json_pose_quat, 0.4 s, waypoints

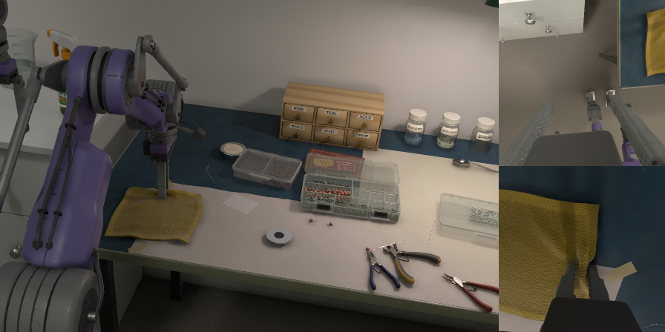R 576 -131 15, -7 -1 -100, 99 9 -7, 16. L 427 151 230, 0 0 -100, 0 -100 0, 80. Camera -555 -506 838, 84 13 -53, 18 -98 5
{"right": {"position": [0.576, -0.131, 0.015], "rotation": [0.022, -0.674, -0.738, 0.027], "gripper": 0.016}, "left": {"position": [0.427, 0.151, 0.230], "rotation": [0.000, 1.000, 0.000, 0.000], "gripper": 0.080}}

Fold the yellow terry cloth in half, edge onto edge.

{"right": {"position": [0.566, -0.132, 0.015], "rotation": [0.022, -0.674, -0.738, 0.028], "gripper": 0.008}}
